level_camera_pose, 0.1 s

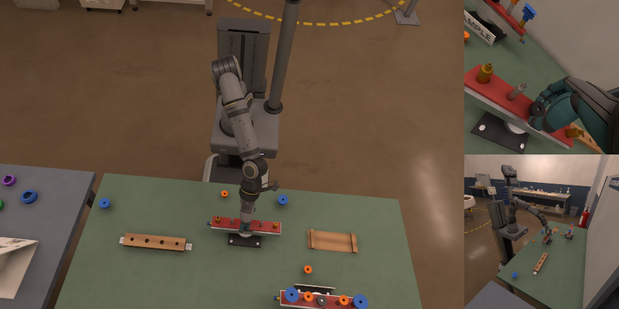R 64 995 372, 1 100 2, -28 2 -96, 26, tips 11 21 104, 18 59 105, 3 59 105. Base. Camera 1109, 1 84 55, 100 -1 0
R516749343501600502472502404026t500500500i500500500m500500500 B500500500

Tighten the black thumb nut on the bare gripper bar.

R516748342500600500418500443010t502505499i500496499m500498500
